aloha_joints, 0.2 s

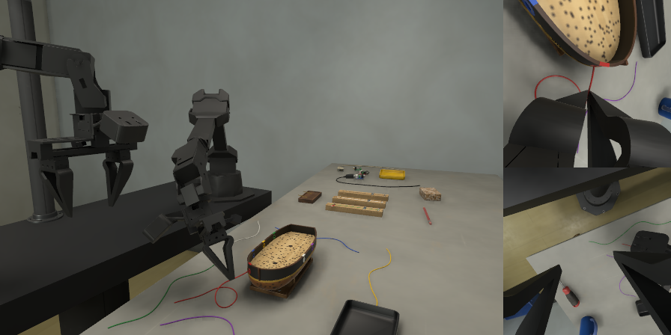R joints 50 7 91 -1 82 50, 312 -173 203, 1 -2 -100, 0 100 -2, 66. L joints 59 46 63 -28 54 -57, 443 -9 53, 50 -8 -86, 66 -61 44, 1. Camera 798 -468 355, -54 82 -19, 83 55 -1
[1.024, 0.804, 1.094, -0.494, 0.939, -0.998, 0.02, 0.876, 0.122, 1.597, -0.018, 1.437, 0.877, 1.00]

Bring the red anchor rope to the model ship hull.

[1.019, 0.798, 1.106, -0.494, 0.931, -0.998, 0.01, 0.876, 0.122, 1.597, -0.018, 1.437, 0.877, 1.00]
